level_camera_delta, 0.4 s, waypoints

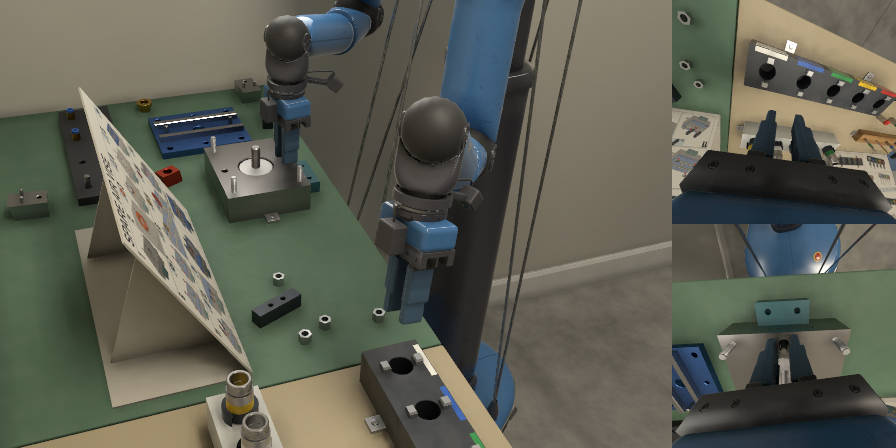R -59 782 1328, 0 100 0, 47 0 -88, 19. L 110 669 777, -9 96 -25, 48 -18 -86, 24. Base. Camera 1711, 2 58 82, 100 -4 0

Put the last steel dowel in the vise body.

R500496500500500500505 L500496500500500500499 B500500500
